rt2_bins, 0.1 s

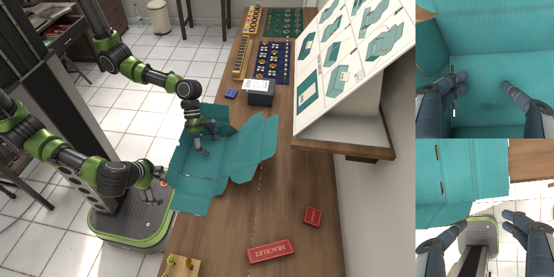R 395 -193 837, 21 10 -97, 1 -99 -10, 61, tips 0 -40 146, 12 38 147, -12 38 147. L 514 41 822, 38 0 -93, -15 -99 -6, 58, tips 0 38 145, 12 -37 146, -12 -38 147. Base. Camera 719 -549 1581, -22 62 -76, 97 23 -9

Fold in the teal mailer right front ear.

0 138 133 130 131 127 128 133 128 128 128 128 128 128 128 128 128 128 128 128 128 128 128 127 128 128 128 128 128 128 128 128 128 128 128 128
